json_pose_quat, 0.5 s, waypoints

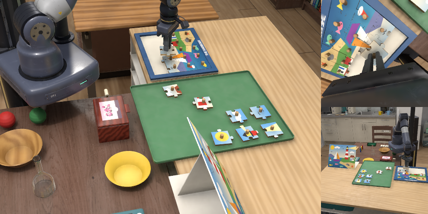R 157 504 76, 1 0 -100, 38 -92 1, 11. Base. Camera 1191 -486 1011, -55 51 -66, 66 75 3
{"arm": {"position": [0.157, 0.504, 0.076], "rotation": [0.003, 0.981, 0.194, 0.002], "gripper": 0.011}, "base": [0.000, 0.000, 0.000]}

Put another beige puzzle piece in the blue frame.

{"arm": {"position": [0.120, 0.543, 0.056], "rotation": [-0.002, 0.960, 0.280, -0.001], "gripper": 0.000}}
